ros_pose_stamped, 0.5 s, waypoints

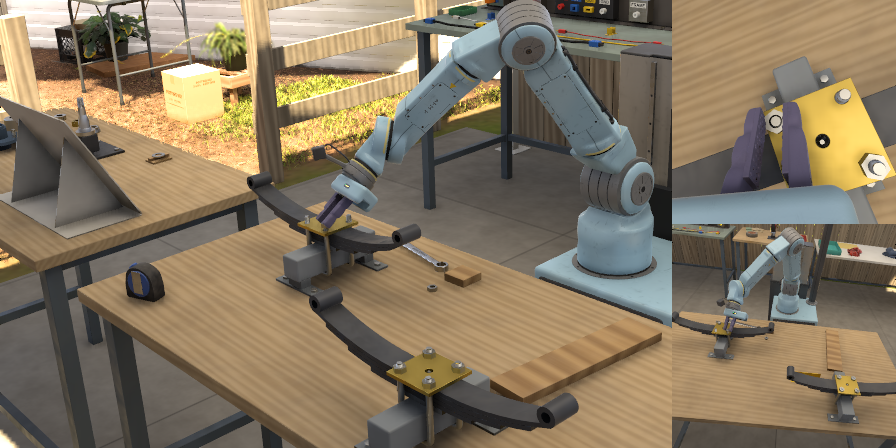R 575 -286 133, 75 -16 -64, -21 -98 0, 16. Camera 1645 1115 824, -57 -73 -37, -77 64 -7
pose: {position: {x: 0.5746, y: -0.2864, z: 0.1328}, orientation: {x: 0.899, y: -0.097, z: 0.425, w: 0.044}}
gripper: {position: 0.0156}

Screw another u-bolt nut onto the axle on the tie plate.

pose: {position: {x: 0.5748, y: -0.2864, z: 0.1313}, orientation: {x: 0.899, y: -0.097, z: 0.425, w: 0.045}}
gripper: {position: 0.0268}
